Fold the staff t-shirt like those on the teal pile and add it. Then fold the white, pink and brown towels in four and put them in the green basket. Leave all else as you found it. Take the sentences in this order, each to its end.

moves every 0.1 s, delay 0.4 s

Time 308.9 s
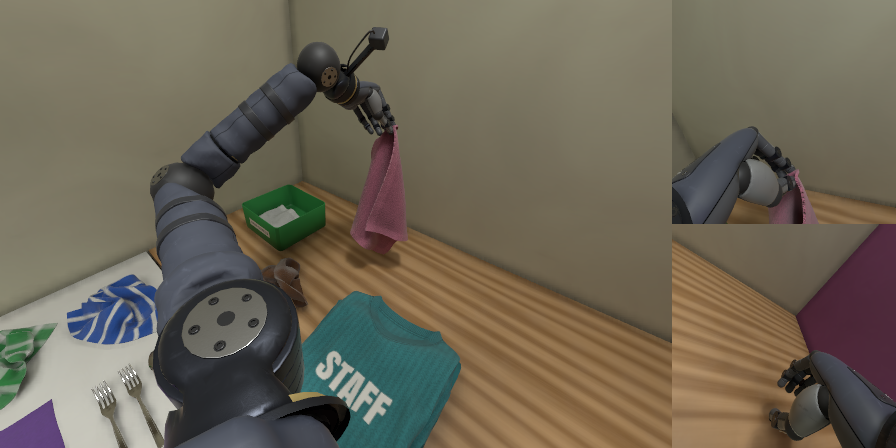C536 R617619200516598507590483540030t515524624i521569625m504570625r488570622l473572609e569559109 L532544408561579505480521404000t516464624i522449626m506450626r488453622l472451609e436556353 E563535

hold
hold
hold
hold
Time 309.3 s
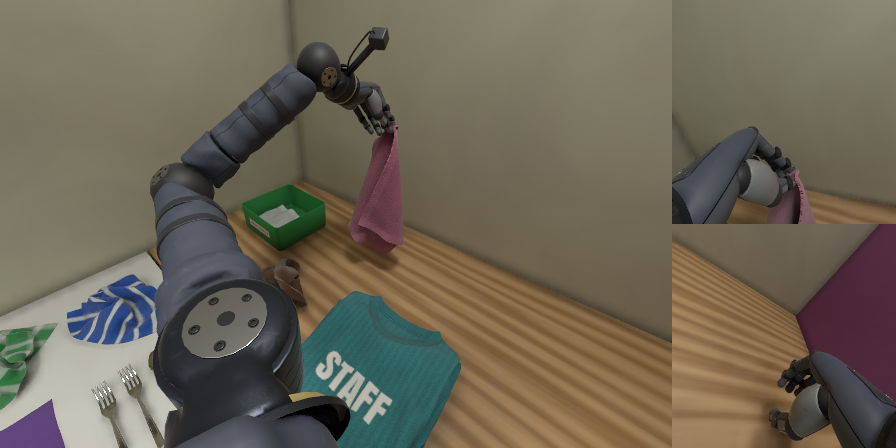C536 R617619200516598507590483540030t515524624i521569625m504570625r488570622l473572609e569559109 L532544408561579505480521404000t516464624i522449626m506450626r488453622l472451609e436556353 E563535

hold
hold
hold
hold
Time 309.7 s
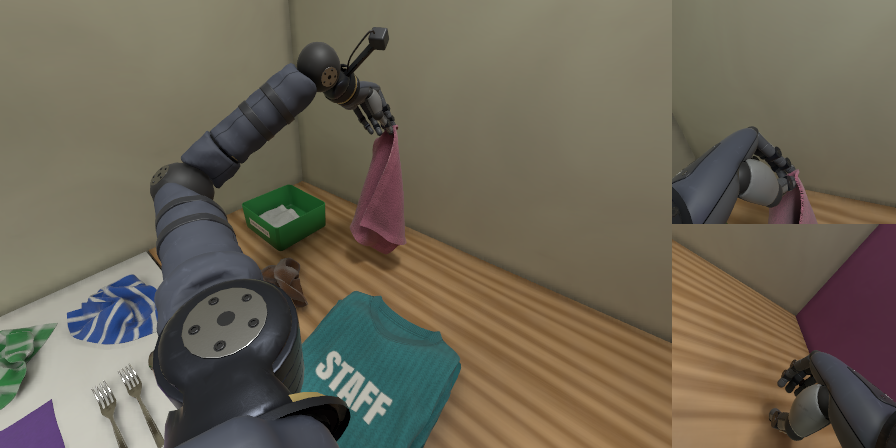C536 R617619200516598507590483540030t515524624i521569625m504570625r488570622l473572609e569559109 L532544408561579505480521404000t516464624i522449626m506450626r488453622l472451609e436556353 E563535

hold
hold
hold
hold
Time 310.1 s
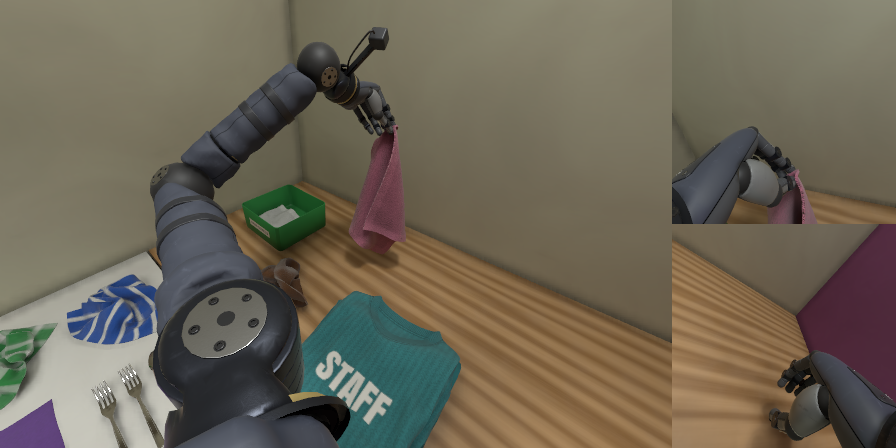C536 R617619200516598507590483540030t515524624i521569625m504570625r488570622l473572609e569559109 L532544408561579505480521404000t516464624i522449626m506450626r488453622l472451609e436556353 E563535

hold
hold
hold
hold
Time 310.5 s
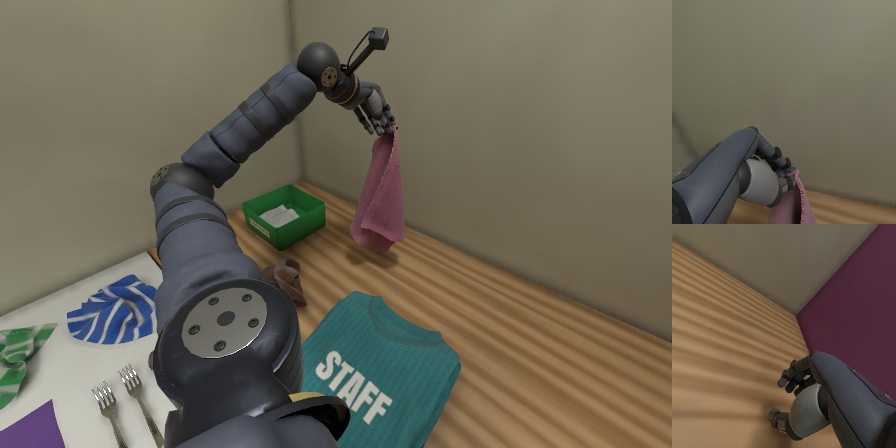C536 R617619200516598507590483540030t515524624i521569625m504570625r488570622l473572609e569559109 L532544408561579505480521404000t516464624i522449626m506450626r488453622l472451609e436556353 E563535

hold
hold
hold
hold
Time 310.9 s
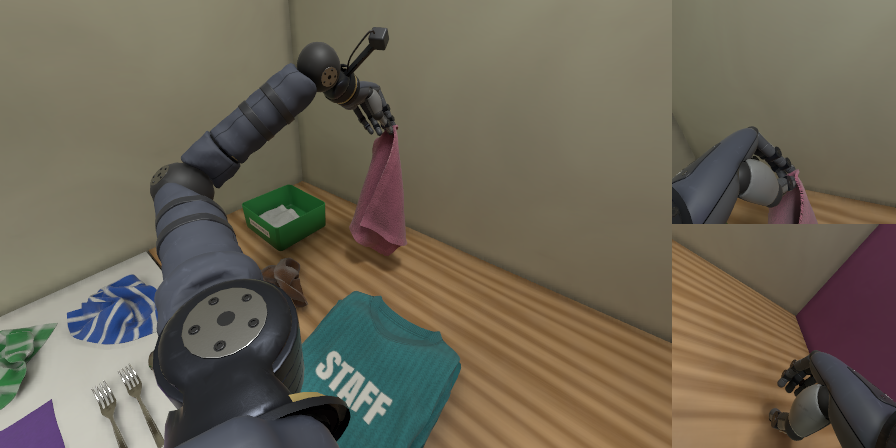C536 R617619200516598507590483540030t515524624i521569625m504570625r488570622l473572609e569559109 L532544408561579505480521404000t516464624i522449626m506450626r488453622l472451609e436556353 E563535

hold
hold
hold
hold
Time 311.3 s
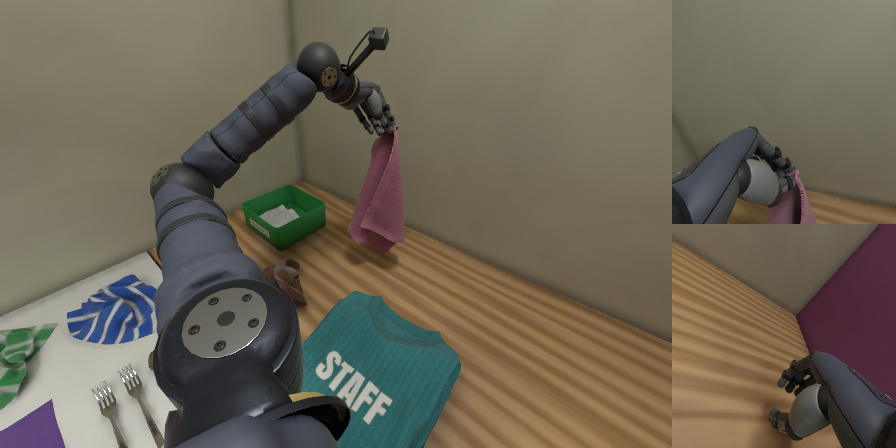C536 R617619200516598507590483540030t515524624i521569625m504570625r488570622l473572609e569559109 L532544408561579505480521404000t516464624i522449626m506450626r488453622l472451609e436556353 E563535

hold
hold
hold
hold
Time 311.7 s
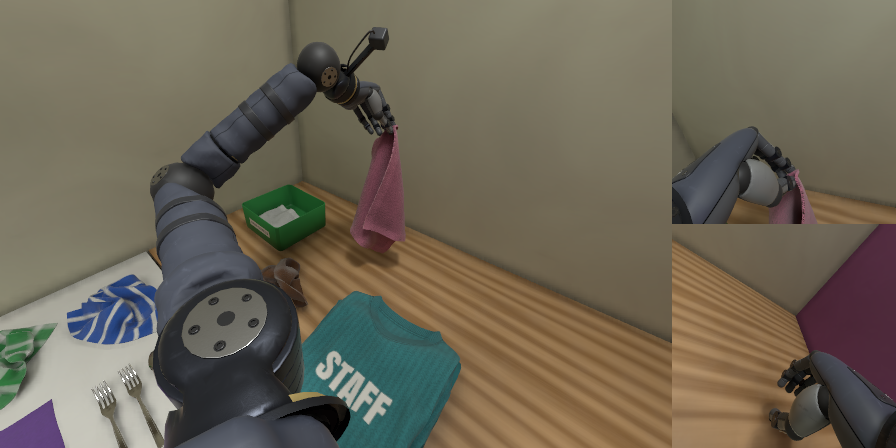C536 R617619200516598507590483540030t515524624i521569625m504570625r488570622l473572609e569559109 L532544408561579505480521404000t516464624i522449626m506450626r488453622l472451609e436556353 E563535

hold
hold
hold
hold
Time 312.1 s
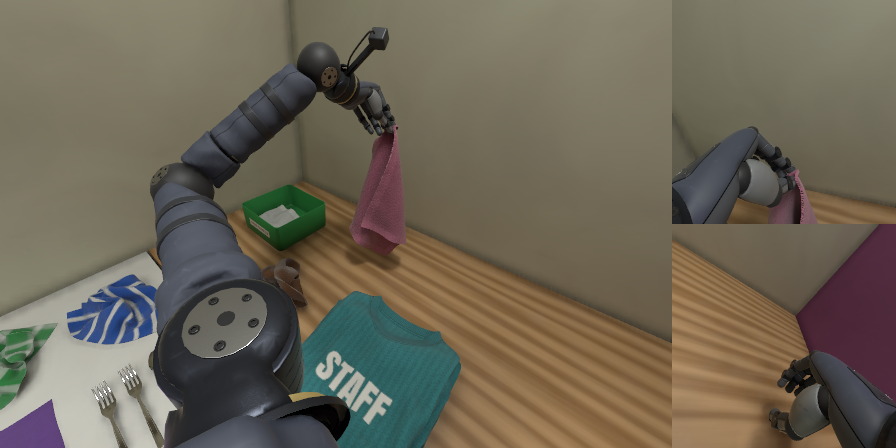C536 R617619200516598507590483540030t515524624i521569625m504570625r488570622l473572609e569559109 L532544408561579505480521404000t516464624i522449626m506450626r488453622l472451609e436556353 E563535

hold
hold
hold
hold
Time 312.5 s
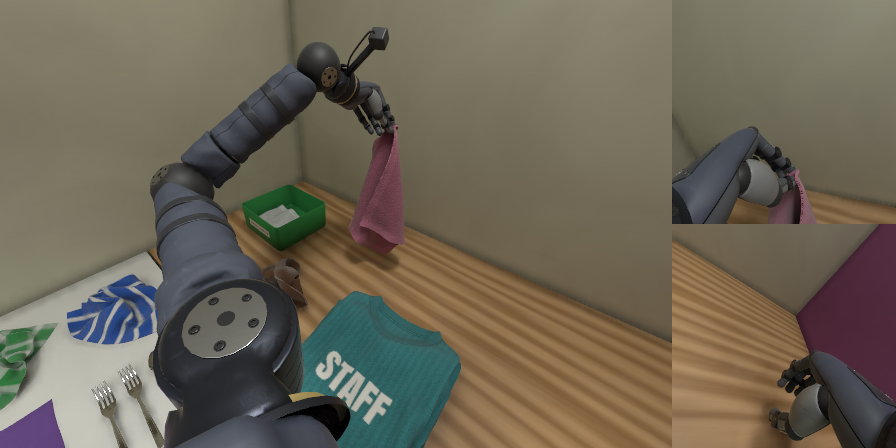C536 R617619200516598507590483540030t515524624i521569625m504570625r488570622l473572609e569559109 L532544408561579505480521404000t516464624i522449626m506450626r488453622l472451609e436556353 E563535

hold
hold
hold
hold
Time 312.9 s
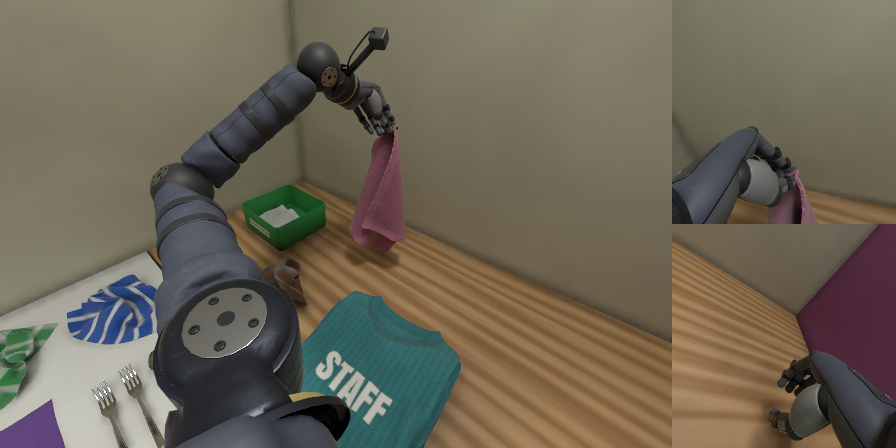C536 R617619200516598507590483540030t515524624i521569625m504570625r488570622l473572609e569559109 L532544408561579505480521404000t516464624i522449626m506450626r488453622l472451609e436556353 E563535

hold
hold
hold
hold
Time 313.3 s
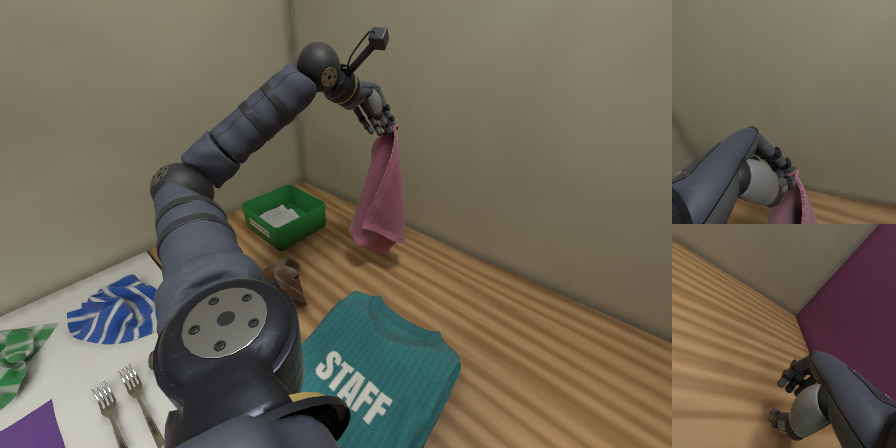C536 R617619200516598507590483540030t515524624i521569625m504570625r488570622l473572609e569559109 L532544408561579505480521404000t516464624i522449626m506450626r488453622l472451609e436556353 E563535

hold
hold
hold
hold
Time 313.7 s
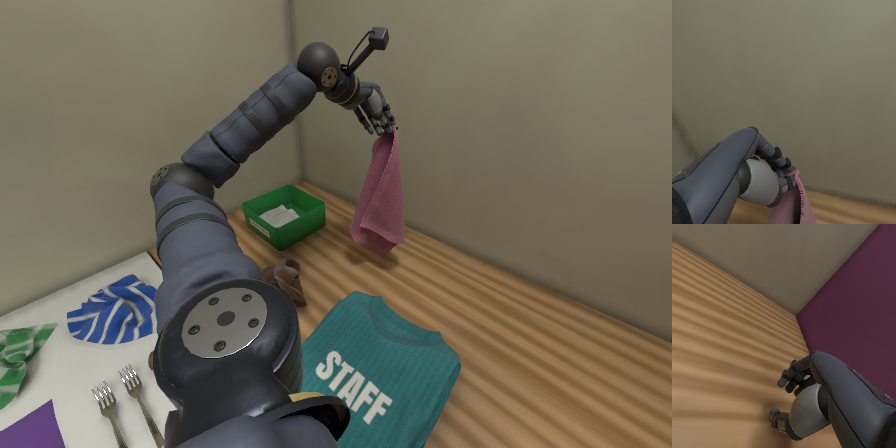C536 R617619200516598507590483540030t515524624i521569625m504570625r488570622l473572609e569559109 L532544408561579505480521404000t516464624i522449626m506450626r488453622l472451609e436556353 E563535

hold
hold
hold
hold
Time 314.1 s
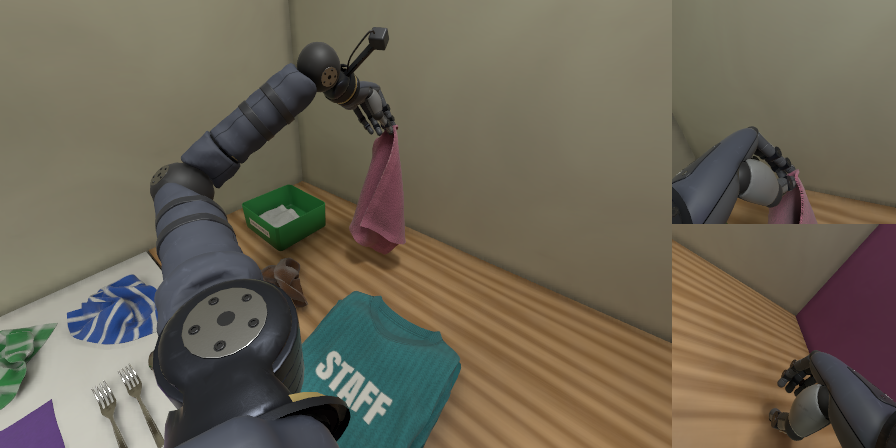C536 R617619200516598507590483540030t515524624i521569625m504570625r488570622l473572609e569559109 L532544408561579505480521404000t516464624i522449626m506450626r488453622l472451609e436556353 E563535

hold
hold
hold
hold
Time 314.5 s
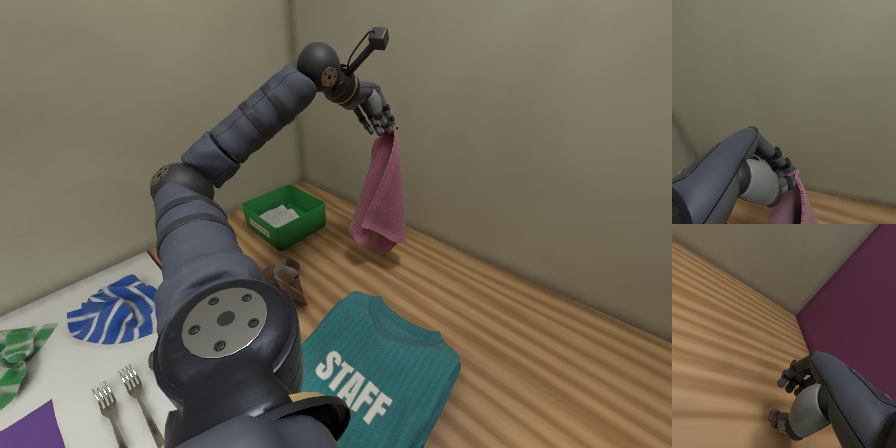C536 R617619200516598507590483540030t515524624i521569625m504570625r488570622l473572609e569559109 L532544408561579505480521404000t516464624i522449626m506450626r488453622l472451609e436556353 E563535

hold
hold
hold
hold
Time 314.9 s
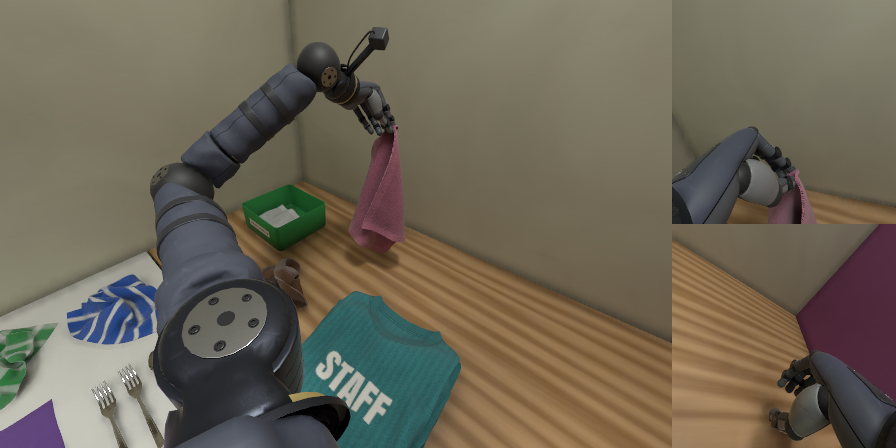C536 R617619200516598507590483540030t515524624i521569625m504570625r488570622l473572609e569559109 L532544408561579505480521404000t516464624i522449626m506450626r488453622l472451609e436556353 E563535

hold
hold
hold
hold
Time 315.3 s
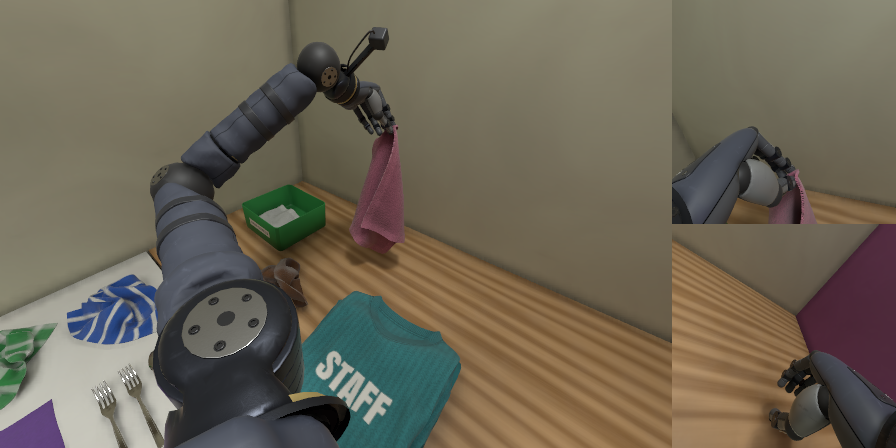C536 R617619200516598507590483540030t515524624i521569625m504570625r488570622l473572609e569559109 L532544408561579505480521404000t516464624i522449626m506450626r488453622l472451609e436556353 E563535

hold
hold
hold
hold
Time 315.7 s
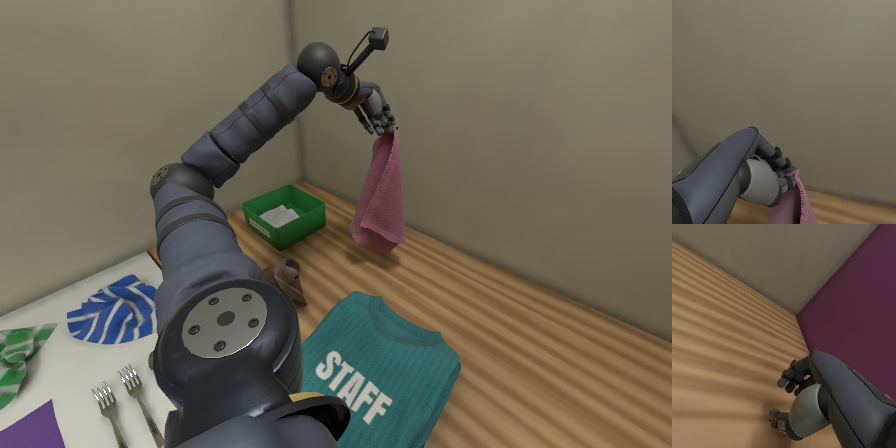C536 R617619200516598507590483540030t515524624i521569625m504570625r488570622l473572609e569559109 L532544408561579505480521404000t516464624i522449626m506450626r488453622l472451609e436556353 E563535

hold
hold
hold
hold
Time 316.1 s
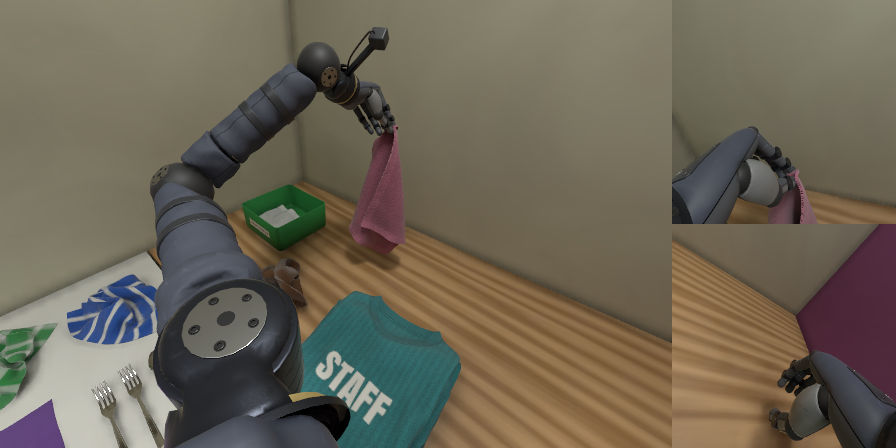C536 R617619200516598507590483540030t515524624i521569625m504570625r488570622l473572609e569559109 L532544408561579505480521404000t516464624i522449626m506450626r488453622l472451609e436556353 E563535

hold
hold
hold
hold
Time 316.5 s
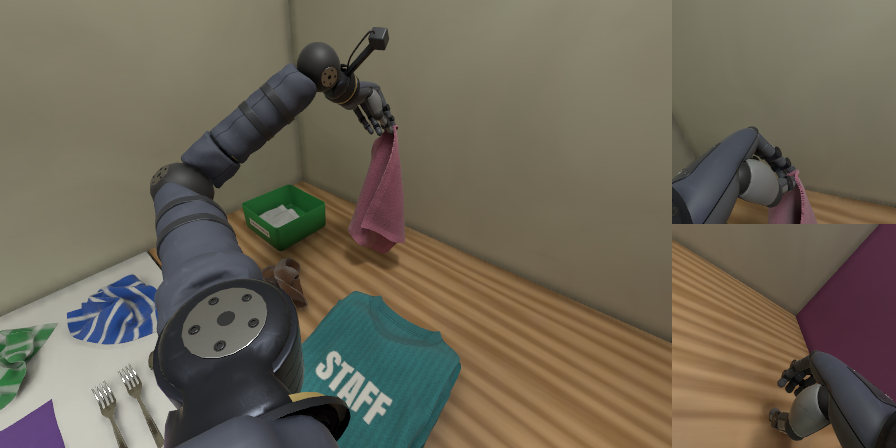C536 R617619200516598507590483540030t515524624i521569625m504570625r488570622l473572609e569559109 L532544408561579505480521404000t516464624i522449626m506450626r488453622l472451609e436556353 E563535

hold
hold
hold
hold
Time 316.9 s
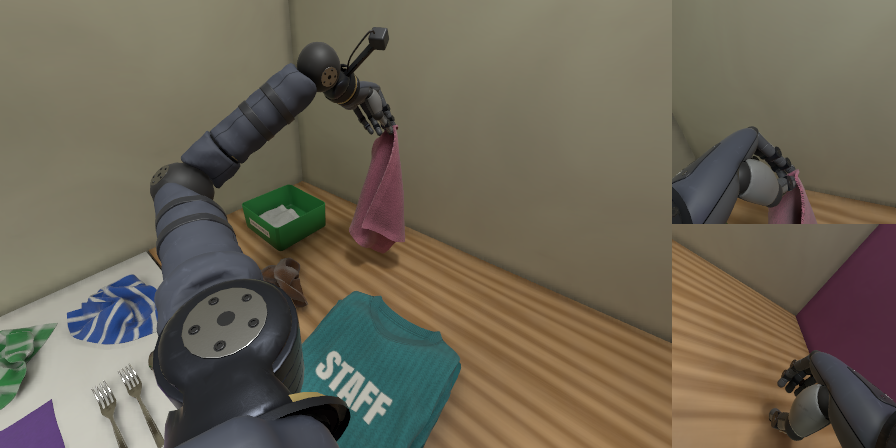C536 R617619200516598507590483540030t515524624i521569625m504570625r488570622l473572609e569559109 L532544408561579505480521404000t516464624i522449626m506450626r488453622l472451609e436556353 E563535

hold
R500499500
R500496500e500495500 Le499498499
R500493500e500491500 L500501500e496494498
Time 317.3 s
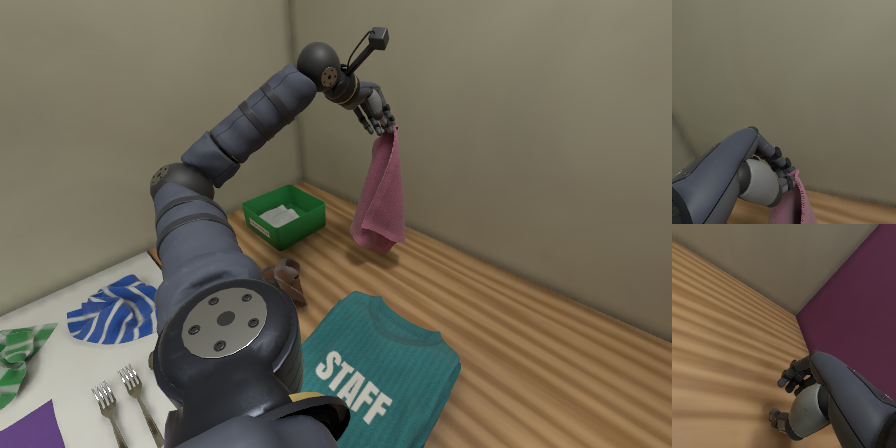C536 R617619200516598507590483540030t515524624i521569625m504570625r488570622l473572609e569559109 L532544408561579505480521404000t516464624i522449626m506450626r488453622l472451609e436556353 E563535

R500490500e500488500 Le494489496
R500488500e500486500 Le493487495
R500485500e500484500 Le492484495
R500483500e500482500 Le492482494
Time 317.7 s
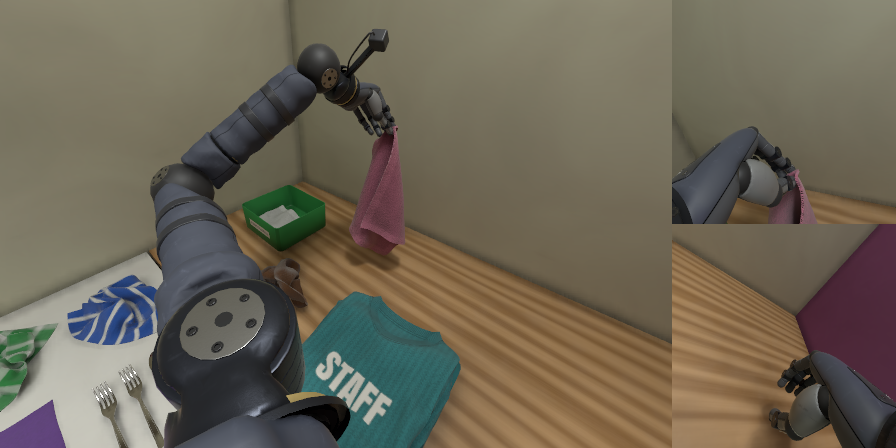C536 R617619200516598507590483540030t515524624i521569625m504570625r488570622l473572609e569559109 L532545408561579505480521404000t516464624i522449626m506450626r488453622l472451609e436557353 E563535

R500481500e499480500 Le492481494
R500480499e499480500 Le492480494
R500480499e499480499 Le493481495
R500479500e499480500 Le494481495
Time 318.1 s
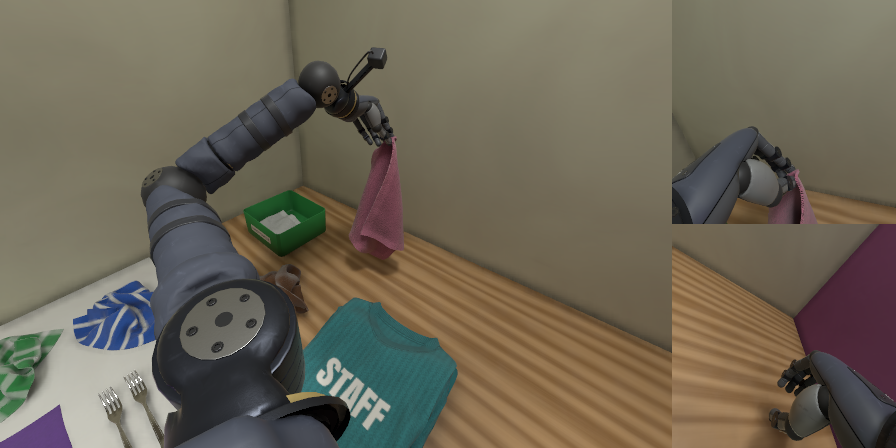C536 R617619200516598507590483540030t515524624i521569625m504570625r488570622l473572609e569560109 L532551408561579505480521404000t516464624i522449626m506450626r488453622l472451609e433558351 E563535

R500479500e500480500 Le494480495
R500481500e500481500 Le495480496
R500483500e500482500 Le496481496
R500484500e500483500 Le496482497
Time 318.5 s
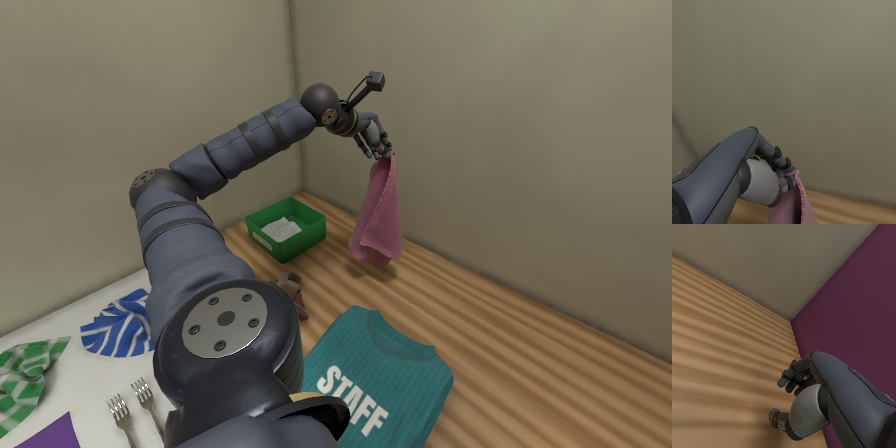C536 R617619200516598507590483540030t515524624i521569625m504570625r488570622l473572609e569558109 L532561408561579505480521404000t516464624i522449626m506450626r488453622l472451609e429557348 E563535

R500486500e500483500 Le497482497
R500488500e501485500 L500500499e497484498
R500492500e500489500 Le498489499
R500495500e500493500
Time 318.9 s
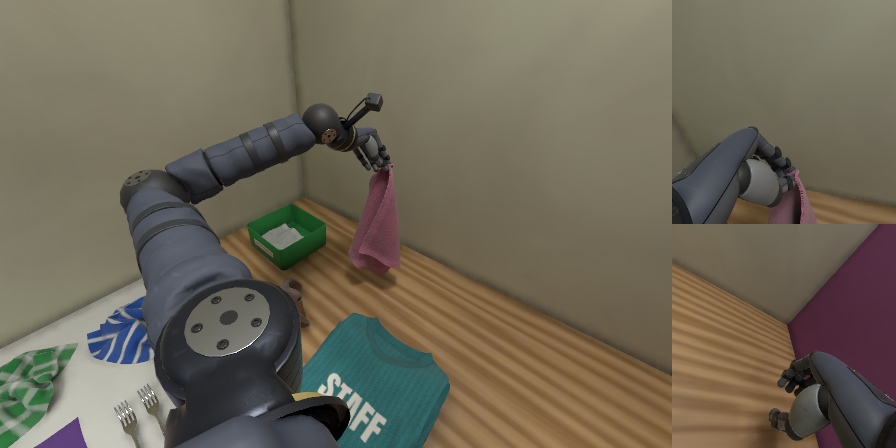C536 R617618200516598506590483540030t515524624i521569625m504570625r488570622l473572609e569558109 L532568408561579505480521404000t516464624i522449626m506450626r488453622l472451609e427556346 E563535

hold
hold
hold
hold
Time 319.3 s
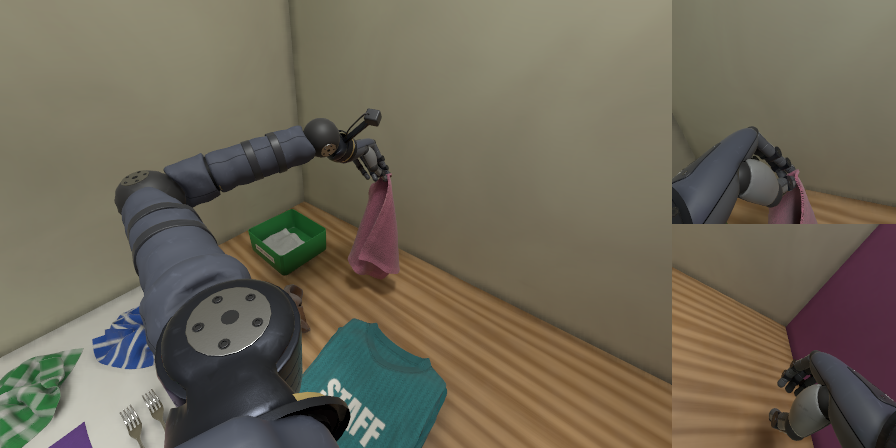C536 R617620200516598507590483540030t515524624i521569625m504570625r488570622l473572609e570559109 L532574408561579505480521404000t516464624i522449626m506450626r488453622l472451609e426556346 E563535

hold
L506499495500501502500
L512498490501502503500
L516498487501502504500
L517498485501502504500
L518498483501502505500
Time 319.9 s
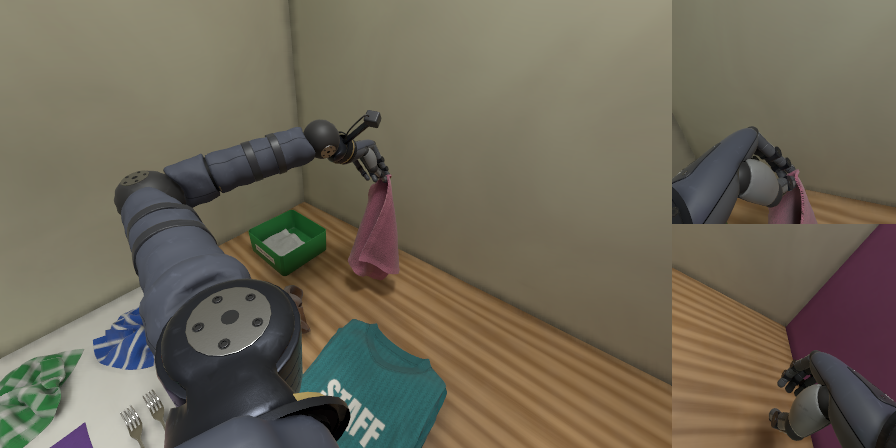C536 R617620200516598507590483540030t515524624i521569625m504570625r488570622l473572609e570559109 L532574408561579505480521404000t516464624i522449626m506450626r488453622l472451609e426556346 E563535

L520498482501502506500
L522498480501503506500
L523498479501503506500
L525498477501503506500
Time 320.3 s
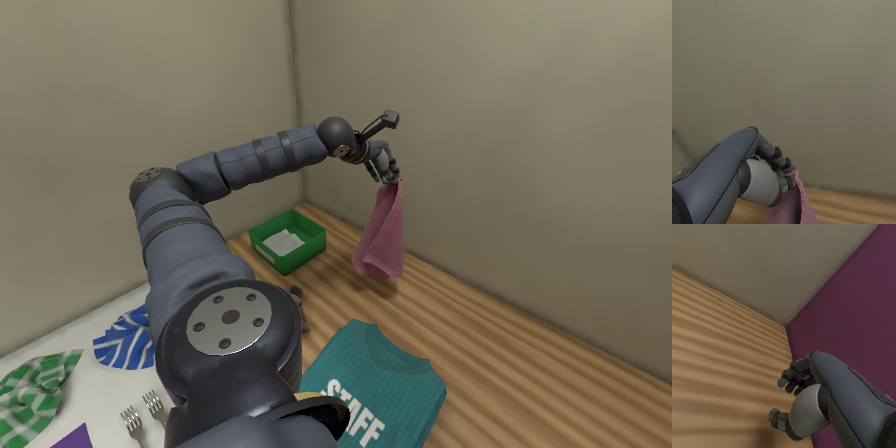C536 R617620200516598506590483540030t515524624i521569625m504570625r488570622l473572609e570559109 L539573401555583504475521405000t516464624i522449626m506450626r488453622l472451609e432556350 E563535

L526497476501503507500
L527498474501503507500
L528497472502503507500
L528498471501504508500
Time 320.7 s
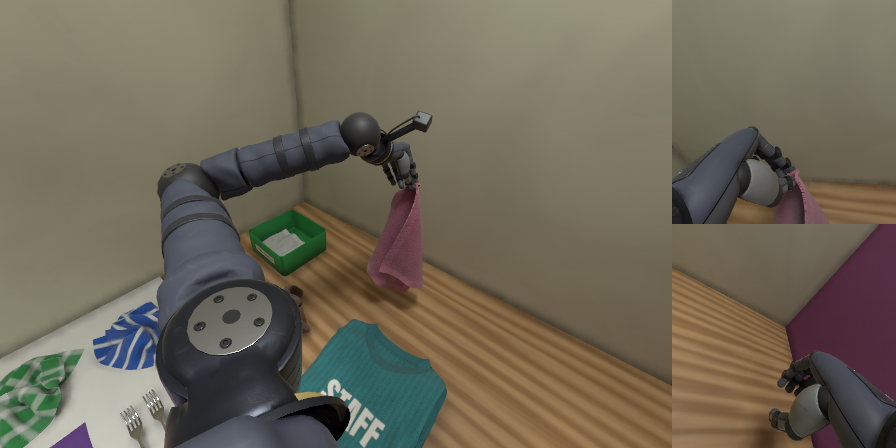C536 R617620200516598506590483540030t515524624i521569625m504570625r488570622l473572609e570559109 L549572392548588503470520407000t516464624i522449626m506450626r488453622l472451609e441557356 E563535

L529498470501504508500e542499511
L530498469502504508500e545496510
L531498468502504508500e547496508
L531499468501504509500e550495505
